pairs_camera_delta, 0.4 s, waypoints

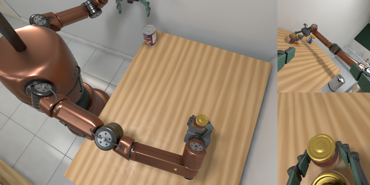R 314 150 826, 42 -30 86, 88 37 -30, 69. L -21 -410 843, 13 93 -34, -96 3 -28, 138. Camera 917, -14 -39 -91

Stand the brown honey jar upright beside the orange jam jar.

R: position x=-1 y=+0 z=+0 rotation rx=-0.1 ry=+0.4 rz=-0.1 grip=+19 | L: position x=+0 y=+0 z=+0
